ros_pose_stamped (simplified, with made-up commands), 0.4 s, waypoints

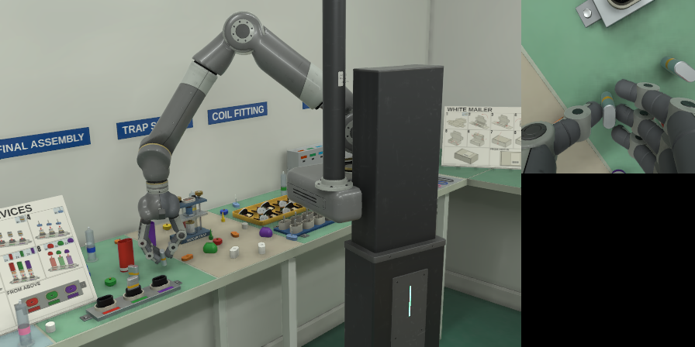R 303 484 853, 0 0 -100, 25 97 0, 12, tips 0 -18 176, 30 16 178, 0 17 178, -30 16 178. Base. Camera -1122 881 1434, 87 -43 -24, -45 -89 -3
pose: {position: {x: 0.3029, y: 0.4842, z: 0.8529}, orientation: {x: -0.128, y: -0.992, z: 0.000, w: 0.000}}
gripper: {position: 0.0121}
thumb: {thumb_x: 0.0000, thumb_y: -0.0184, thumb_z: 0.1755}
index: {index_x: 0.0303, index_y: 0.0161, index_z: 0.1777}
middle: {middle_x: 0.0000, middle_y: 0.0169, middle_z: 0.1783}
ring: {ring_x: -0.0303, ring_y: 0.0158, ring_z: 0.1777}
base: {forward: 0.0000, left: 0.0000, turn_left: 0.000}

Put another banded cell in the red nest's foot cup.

pose: {position: {x: 0.2705, y: 0.5209, z: 0.8959}, orientation: {x: -0.259, y: -0.966, z: -0.006, w: -0.004}}
gripper: {position: 0.0000}
thumb: {thumb_x: 0.0000, thumb_y: -0.0144, thumb_z: 0.1745}
index: {index_x: 0.0303, index_y: 0.0148, index_z: 0.1769}
middle: {middle_x: 0.0000, middle_y: 0.0129, middle_z: 0.1771}
ring: {ring_x: -0.0303, ring_y: 0.0144, ring_z: 0.1768}
